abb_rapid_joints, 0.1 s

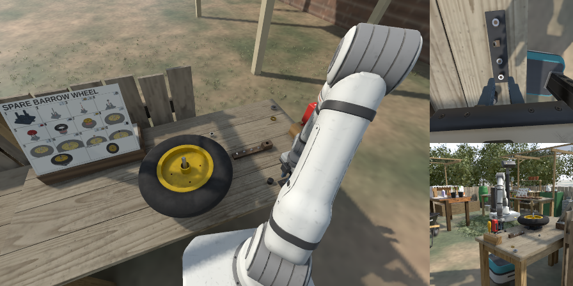R joints 35 32 132 -1 16 43, 374 -220 48, 0 0 -100, -98 -22 0, 24. Torso joints 528. Base. Head -7 49. Camera 1 140 757, 65 -8 -75, -13 -99 0
MoveAbsJ [34.9,32.3,131.8,-0.8,16.0,43.2], vmax, fine, tool0;
g_MoveTo 23.7;
Set_torso [528.5];
Set_base [0.0,0.0,0.0];
Set_head [-7.4,48.9];

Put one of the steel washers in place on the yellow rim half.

MoveAbsJ [34.9,32.8,131.9,-0.5,15.1,42.6], vmax, fine, tool0;
